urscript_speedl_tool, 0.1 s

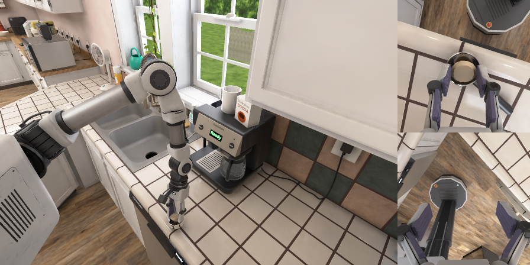R 22 388 -52, 0 100 0, -5 0 -100, 96. L -84 724 479, -11 94 -31, -84 8 54, 40. Camera 786, 1 57 82, 100 -1 0

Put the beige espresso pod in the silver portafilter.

speedl(in_tool([0.000, 0.000, 0.000, 0.00, 0.00, 0.00]), a=5) # right
rq_move(0) # right
speedl(in_tool([-0.003, -0.002, -0.003, 0.00, 0.00, 0.00]), a=5) # left
rq_move(121) # left
